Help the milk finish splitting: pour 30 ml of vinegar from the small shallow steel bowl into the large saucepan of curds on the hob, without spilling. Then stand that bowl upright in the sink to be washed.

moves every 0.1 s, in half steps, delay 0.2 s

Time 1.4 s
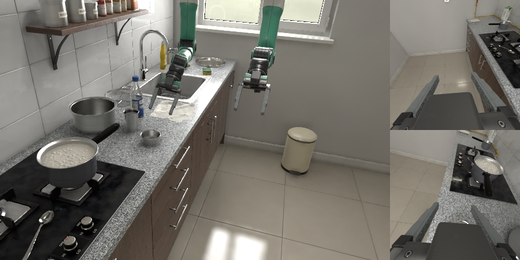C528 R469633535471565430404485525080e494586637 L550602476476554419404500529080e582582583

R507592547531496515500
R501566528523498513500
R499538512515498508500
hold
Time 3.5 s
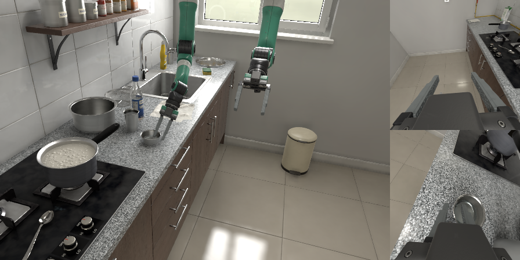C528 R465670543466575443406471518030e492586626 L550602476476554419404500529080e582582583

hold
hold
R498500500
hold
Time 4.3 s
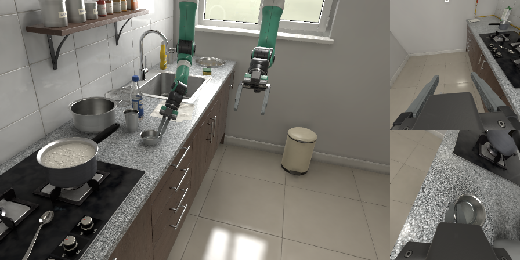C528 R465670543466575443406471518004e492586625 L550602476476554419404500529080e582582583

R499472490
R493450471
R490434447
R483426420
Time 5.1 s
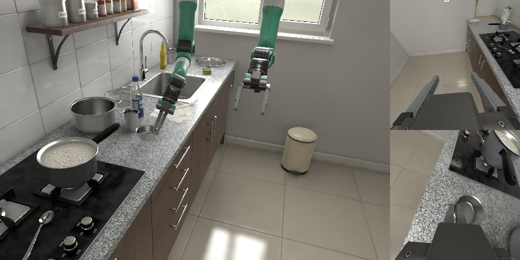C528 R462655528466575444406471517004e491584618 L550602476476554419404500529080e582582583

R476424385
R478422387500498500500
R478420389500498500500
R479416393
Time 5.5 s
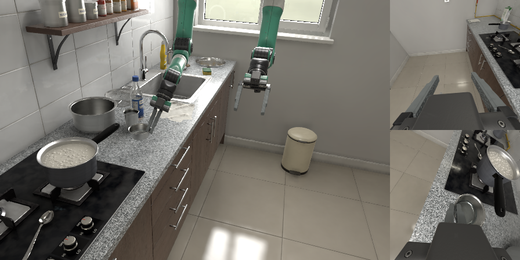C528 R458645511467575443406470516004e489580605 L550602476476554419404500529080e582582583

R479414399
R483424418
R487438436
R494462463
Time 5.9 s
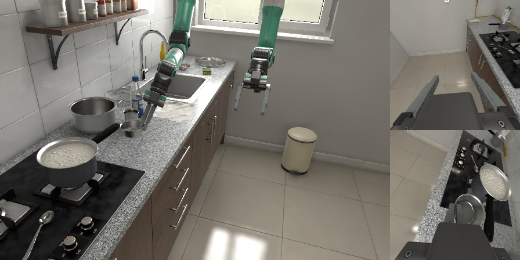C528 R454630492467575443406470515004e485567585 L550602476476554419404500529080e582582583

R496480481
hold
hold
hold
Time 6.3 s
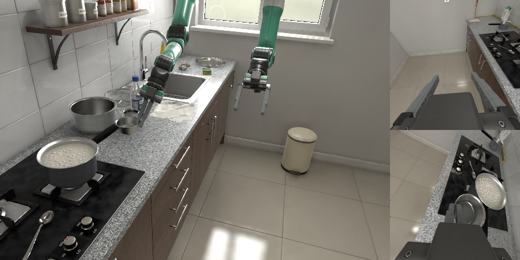C528 R454626488467575443406470515004e484562581 L550602476476554419404500529080e582582583

hold
B503500499
B514500496
R500498498 B529501491
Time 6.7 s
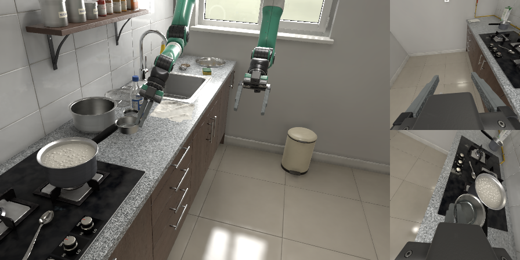C528 R453626488467575443406470515004e484562581 L549602476476554419404500529080e582582582

B543501487
B553501484
B560500482
B562500481
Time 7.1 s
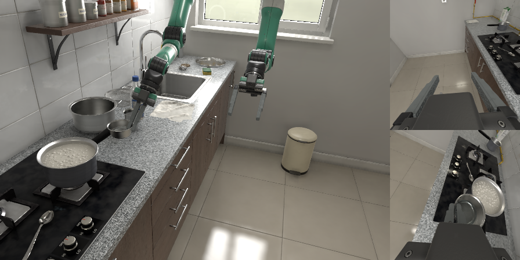C528 R445626475465575444406470518004e478562567 L540602461473554420405500532080e576582566

B559501481
B551501484
B540501487
B527500492
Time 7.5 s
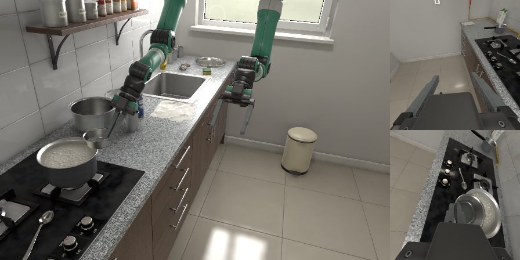C528 R431625459463575446407470523004e471562551 L526601439469554421407500537080e568582546

B512500496
hold
hold
hold
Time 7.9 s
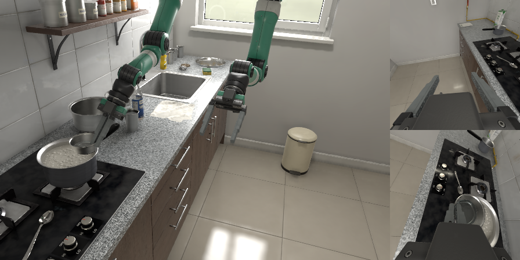C528 R425625451461575446408470525004e465562541 L519601430467554422408500539080e562582533

hold
hold
hold
hold
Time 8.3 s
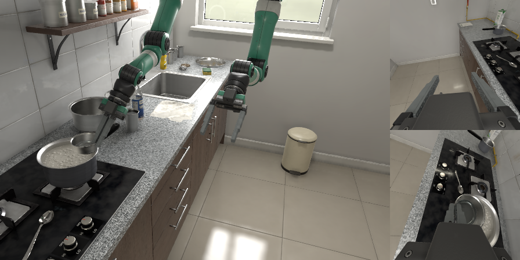C528 R425625452462575446408470525004e465562542 L520602431467554422408500539080e563582533

hold
R481500508500504500500
R458500520500508502500
R422498534500516502500
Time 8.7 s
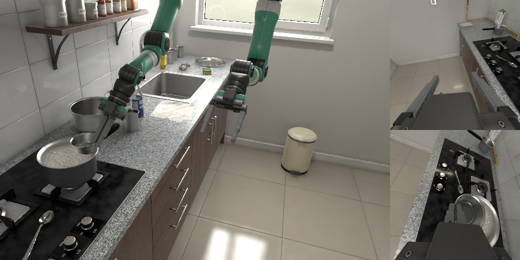C528 R425625452461575446408470525004e465562542 L520602431467554422408500539080e563582533

R403498544500520502500
R420494534493516493500
R454492519484510482500
R485494506477504475500
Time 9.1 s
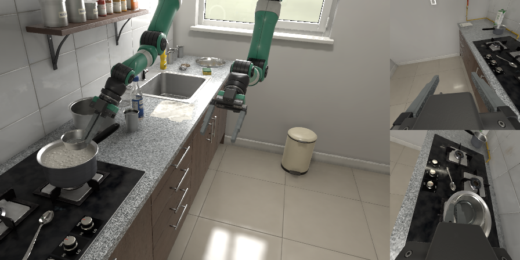C528 R414625457457575450410470532004e462563543 L520602431467554422408500539080e563582533

R500496500473502471500
R502498496471500471500
R504500496471500469500
R502498498471500469500
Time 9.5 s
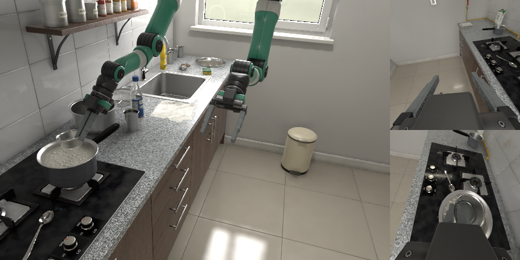C528 R410625459465573442408487538004e458565547 L520602431467554422408500539080e563582533

R500496500473500471500
R498492500475500473500
R498490500478500478500
R498490502480500480500
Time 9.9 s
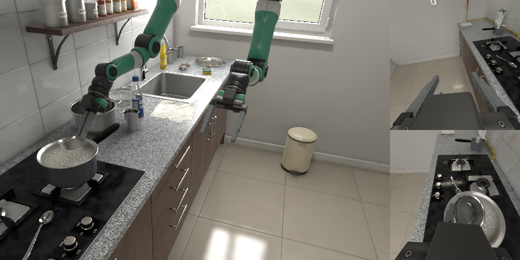C528 R411624458478568430408509538004e455568552 L520602431467554422408500539080e563582533

R498490502482500480500
R496492504484500482500
R496492504484500482500
R493492505486500484500
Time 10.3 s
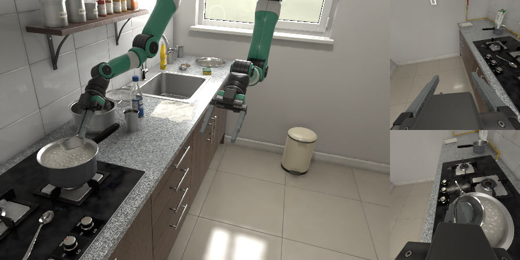C528 R410623458486562423410524536004e453569554 L520602431467554422408500539080e563582533

R495494506486500484500
R493494505487500487500
R493494505487500487500
R493494505487500489500
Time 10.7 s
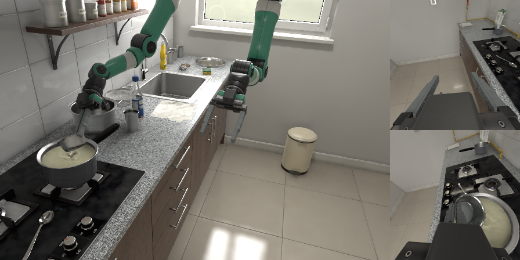C528 R410622459491557418413535534004e450569556 L520602431467554422408500539080e563582533

R493494505489500489500
R496496504491500489500
R496496504491500491500
R496496504493500491500
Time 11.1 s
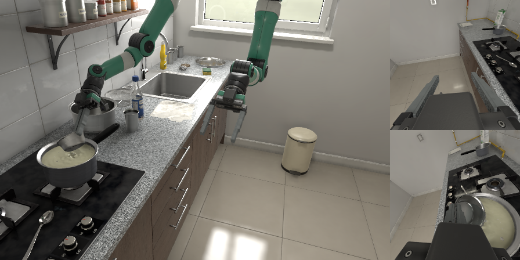C528 R409621460495552415415543531004e448568557 L520602431467554422408500539080e563582533

R496498504493500493500
hold
R498500502496500498500
hold
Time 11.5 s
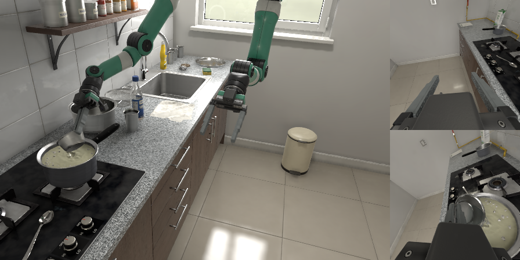C528 R408620461497548412417548529004e447567557 L520602431467554422408500539080e563582533

hold
hold
hold
hold
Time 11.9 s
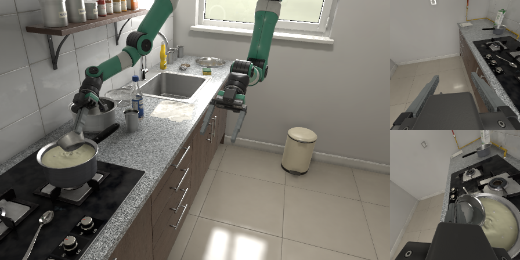C528 R408620461497547412418549529004e446567557 L520602431467554422408500539080e563582533

R500500500502500500500
R504500496509500509500
R509502491518498518500
R513502487525500527500
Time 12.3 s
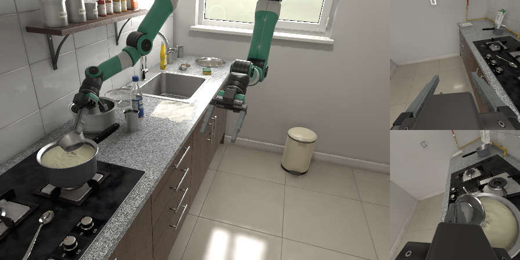C528 R408621461497548412418549529004e446567557 L520602431467554422408500539080e563582533

R513502487529500533500
R511502489530500535500
R509502493532500538500
R503500494532500538500
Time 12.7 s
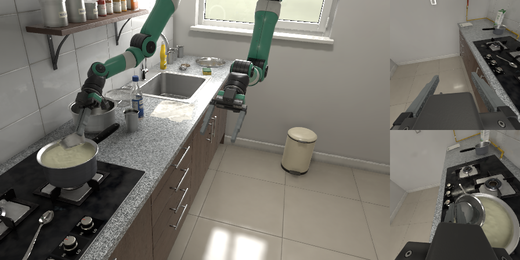C528 R410621459489560421411529535004e452569556 L520602431467554422408500539080e563582533

R500502496534502538500
R498504500534502538500
R496508502534500538500
R491512509534500536500
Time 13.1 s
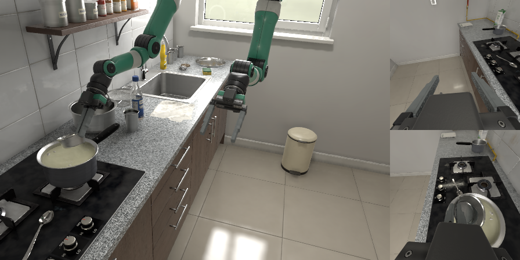C528 R411622458475570433408504538004e456568552 L520602431467554422408500539080e563582533

R484514514532498536500
R475516529529498531500
R463516540523496527500
R457512548514496518500
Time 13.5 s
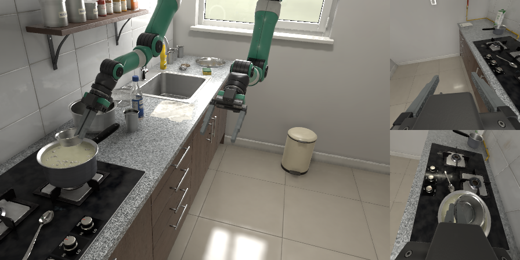C528 R409624460461575446409479536004e458566548 L520602431467554422408500539080e563582533

R454508551509494511500
R449508559504494504500
R443508566502492502500
R431510577500492500500
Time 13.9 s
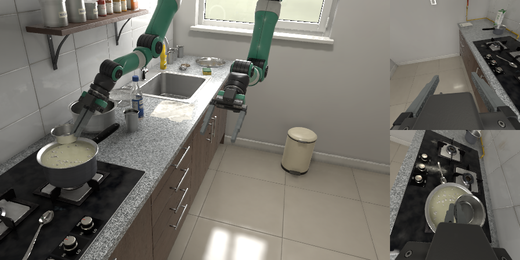C528 R403625467457575450410470532004e458567550 L520602431467554422408500539080e563582533

R422512586500490500500
R417514594500490500500
R413518599500490502500
R413520599500490502500
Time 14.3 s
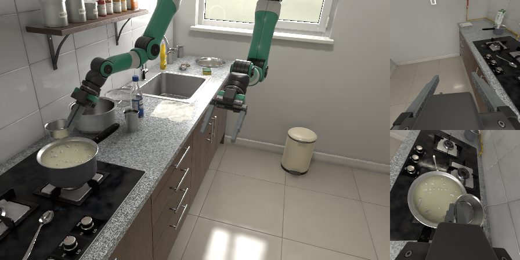C528 R392627479459575448409469527004e454572558 L520602431467554422408500539080e563582533

R417524596500490502500
R431520579500492502500
R447516559500494502500
R468510535
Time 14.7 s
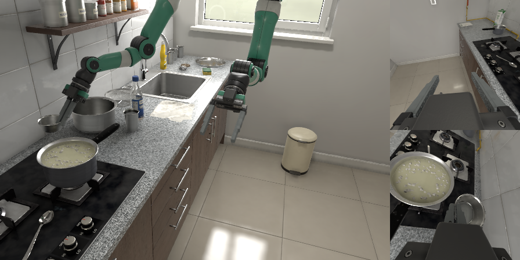C528 R378631495462575445407469522004e448573567 L520602431467554422408500539080e563582533

R484506518502498500500
hold
hold
hold
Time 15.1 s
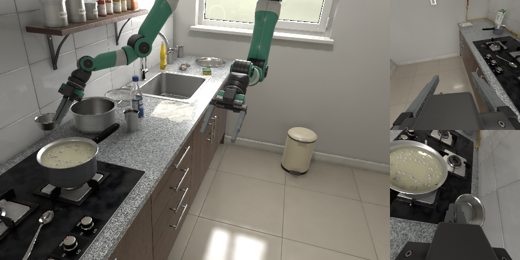C528 R373632501463575445407469520004e444572569 L520602431467554422408500539080e563582533

hold
hold
hold
hold
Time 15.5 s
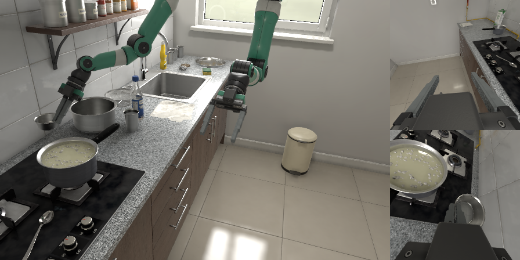C528 R373632501463575445407469519004e444572569 L520602431467554422408500539080e563582533

hold
hold
B496500497
B489500491
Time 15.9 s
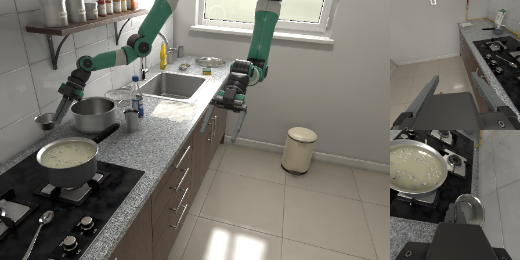C528 R373632501463575445407469519004e444572569 L520602431467554422408500539080e563582533

B480499483
B472499475
B463500467
B456500460
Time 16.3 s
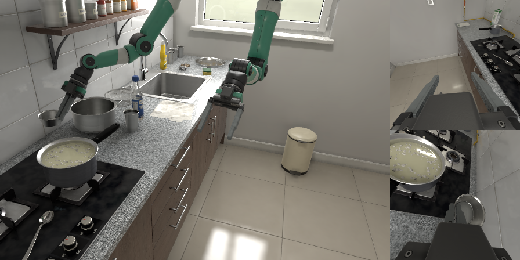C528 R372632514461575446408469524004e446572580 L516602438464554424410500543080e563582538

B449500454
B443501448
B437501444
B433501440
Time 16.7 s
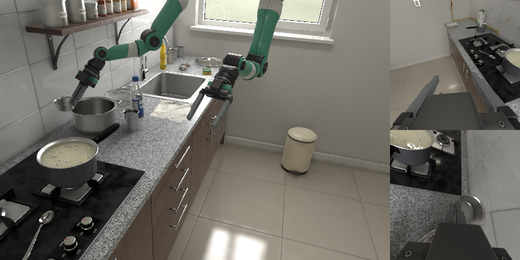C528 R374632554454575452412469535004e456572609 L506602459454554429416500554080e567582553

R500500500 B430501437
B428502435
B427502435
B427502435
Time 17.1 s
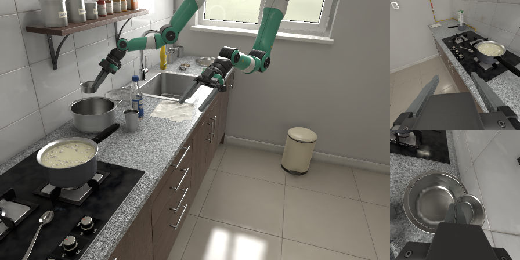C528 R385632608446575461420469551004e476572647 L498602491442554438427500568080e574582572

B429502436
B432502438
B435501441
B439501445
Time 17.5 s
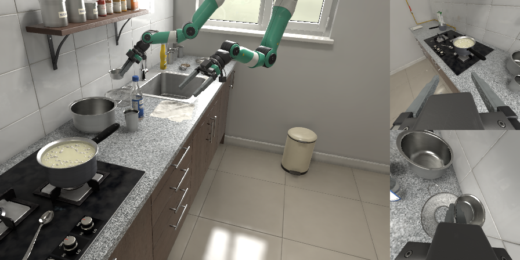C528 R407632661440575472430469565004e503572682 L496602525432554450441500581080e586582590

B445500450
B451500456
B458500462
B466500469
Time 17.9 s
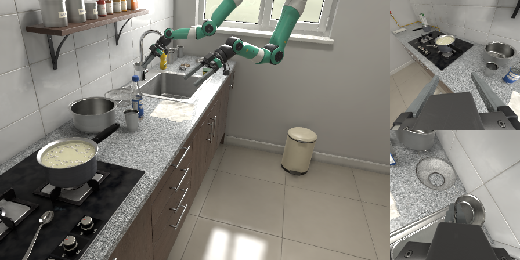C528 R431632699436575481441469574004e529572706 L499602551425554461454500589080e598582603

B475500477
B484500485
B493500493
hold
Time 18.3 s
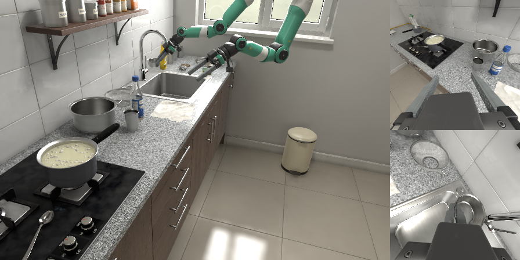C528 R444632716435575485446469578004e541572715 L502602563423554466460500592080e603582607

hold
hold
hold
hold
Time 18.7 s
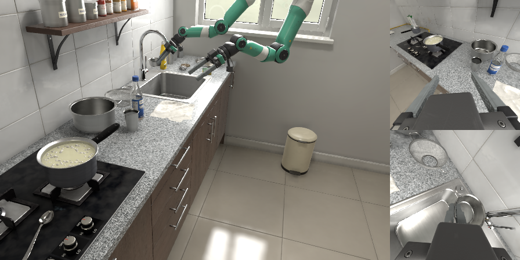C528 R445632717435575486447469579004e544572717 L502602564422554467461500592080e604582608

R500500500
R500506500e500506500 L500506500e500506500
R500514500e500516500 L500516500e500516500
R500526500e500528500 L500528500e500528500
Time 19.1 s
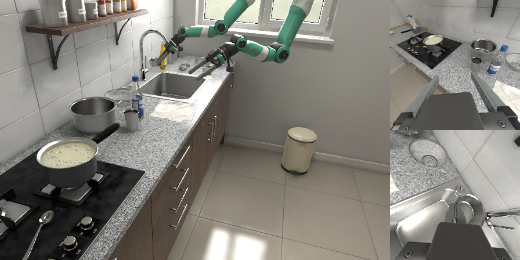C528 R445632717435575486447469579004e544572717 L502602564422554467461500592080e604582608

R500538500e500540500 L500538500e500540500
R500550500e500548500 L500550500e500548500
R500560500e498552500 L500560500e502554500
R500566500e496552502 L500568500e502556500
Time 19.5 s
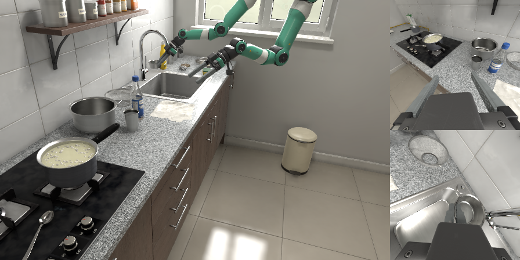C528 R445638717435575486447469579004e544577717 L502607564422554467461500592080e604588608

R500564500e498552500 L500564500e502556500
R500560500e498554500 L500558500e502556500
R500556500e500556500 L500556500e500556500
R500556500e500556500 L500556500e500556500
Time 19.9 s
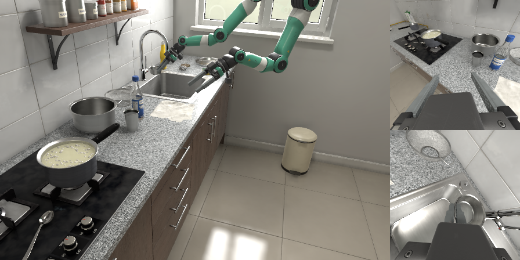C528 R445648717435575486447469579004e543586717 L502618564422554467461500592080e604597608

R500554500e500556500 L500554500e500556500
R500554500e500556500 L500554500e500556500
R500552500e500556500 L500554500e500556500
R500556500e500556500 L500556500e500556500
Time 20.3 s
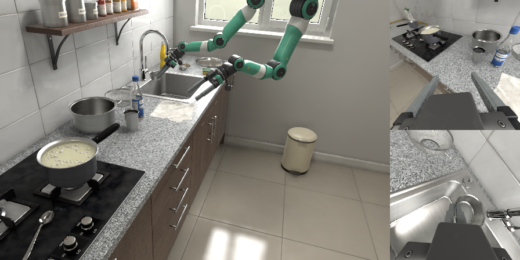C528 R445657717435575486447469579004e543595717 L502627564422554467461500592080e604606608

R500554500e500556500 L500554500e500556500
R500558500e500556500 L500556500e500556500
R500554500e500556500 L500554500e500556500
R500556500e500556500 L500556500e500556500
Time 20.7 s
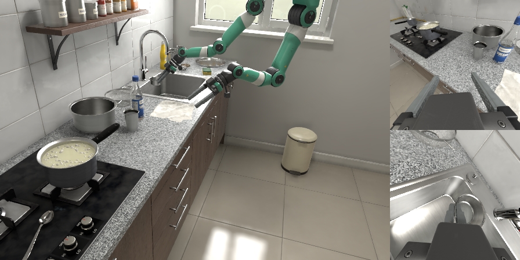C528 R445665717435575486447469579004e543601717 L502634564422554467461500592080e604612608

R500552500e500556500 L500554500e500556500
R500554500e500556500 L500554500e500556500
R500554500e500556500 L500554500e500556500
R500554500e500556500 L500554500e500556500
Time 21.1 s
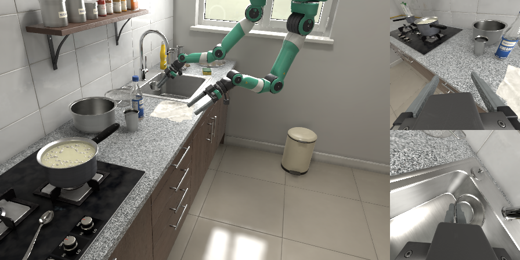C528 R445674717435575486447469579004e543610717 L502643564422554467461500592080e604621608

R500556500e500556500 L500556500e500556500
R500554500e500556500 L500556500e500556500
R500556500e500556500 L500556500e500556500
R500556500e500556500 L500556500e500556500
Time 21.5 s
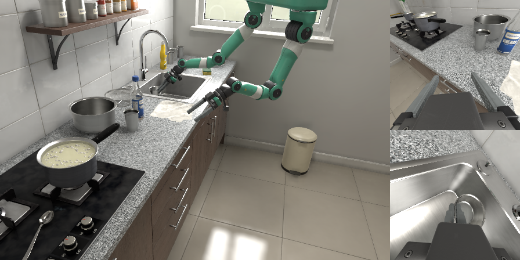C528 R445684717435575486447469579004e543622717 L502653564422554467461500592080e604632608

R500554500e500556500 L500556500e500556500
R500550500e502556500 L500550500e498556500
R500540502e504558500 L500542500e496554500
R500530502e502544500 L500528500e496542500
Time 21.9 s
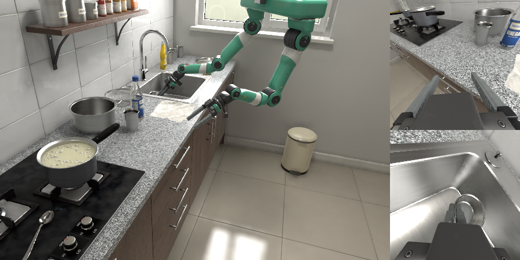C528 R445692717435575486447469579004e543628717 L502661564422554467461500592080e604639608

L498516500
hold
hold
hold
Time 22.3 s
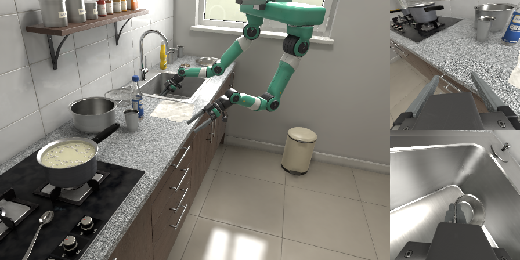C528 R445696717435575486447469579004e544636717 L502666564422554467461500592080e604646608

hold
R507514495500502500500
R513530489500506500500
R516552484500514500500
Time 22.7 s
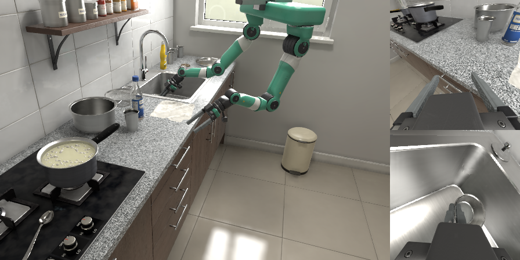C528 R445697717435575486447469579004e544636717 L502666564422554467461500592080e604647608

R514566485500520500500
R509568489500518500500
R505562492500512500500
R502548496500506500500
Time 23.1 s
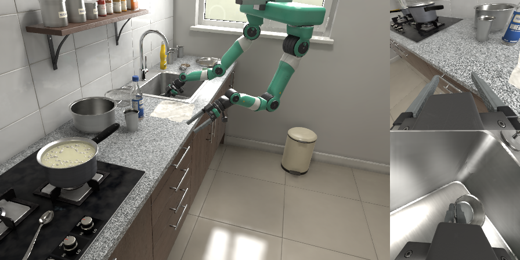C528 R447705715434575491453469583004e545637715 L502666564422554467461500592080e604647608

R500534498
R500520500
hold
hold
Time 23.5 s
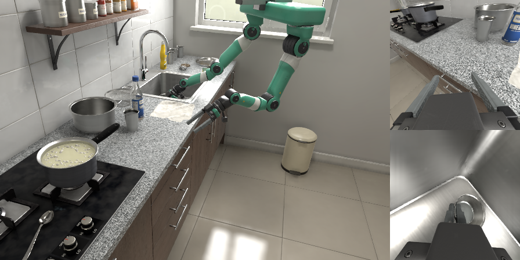C528 R448712714434575493456469584004e541634714 L502666564422554467461500592080e604647608

hold
hold
R502502502500500500526
hold
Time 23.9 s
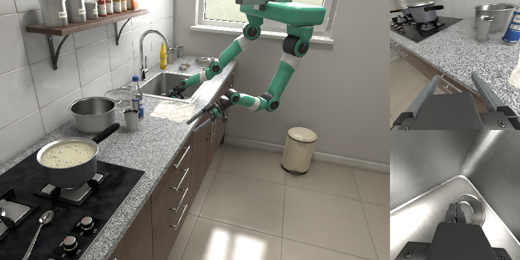C528 R448713714434575493456469584004e540633714 L502666564422554467461500592080e604647608

hold
hold
hold
hold
